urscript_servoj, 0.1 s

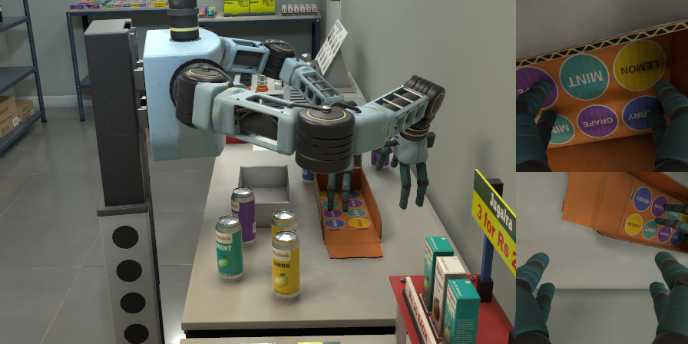R joints 81 54 -82 99 -79 79 125, 484 -170 164, -4 35 -94, -14 93 35, 108, tips 19 -62 131, 19 62 131, -19 63 131, -19 -62 131. L joints 78 34 -102 102 -104 73 140, 429 104 18, 0 0 -100, 36 93 0, 105, tips 19 62 132, 19 -59 132, -19 -60 132, -19 61 132. Torso joints 682. Base. Camera 25 -1410 699, 12 92 -36, 99 -14 -3
servoj([1.4152, 0.9412, -1.4319, 1.7265, -1.3765, 1.3746, 2.1777]) # right
rq_move(9) # right
set_thumb([0.019, -0.062, 0.131]) # right
set_index([0.019, 0.062, 0.131]) # right
set_middle([-0.019, 0.063, 0.131]) # right
set_ring([-0.019, -0.062, 0.131]) # right
servoj([1.3550, 0.5987, -1.7883, 1.7751, -1.8232, 1.2805, 2.4348]) # left
rq_move(16) # left
set_thumb([0.019, 0.062, 0.132]) # left
set_index([0.019, -0.059, 0.132]) # left
set_middle([-0.019, -0.060, 0.132]) # left
set_ring([-0.019, 0.061, 0.132]) # left
set_torso([0.682])
set_base([0.000, 0.000, 0.0000])

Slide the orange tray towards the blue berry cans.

servoj([1.1698, 1.1018, -1.3899, 1.8720, -1.2495, 0.9386, 2.2209]) # right
rq_move(56) # right
set_thumb([0.019, -0.051, 0.131]) # right
set_index([0.019, 0.051, 0.131]) # right
set_middle([-0.019, 0.052, 0.131]) # right
set_ring([-0.019, -0.051, 0.131]) # right
servoj([1.3529, 0.6000, -1.7898, 1.7704, -1.8248, 1.2773, 2.4189]) # left
rq_move(134) # left
set_thumb([0.019, 0.038, 0.135]) # left
set_index([0.019, -0.023, 0.134]) # left
set_middle([-0.019, -0.024, 0.134]) # left
set_ring([-0.019, 0.025, 0.135]) # left
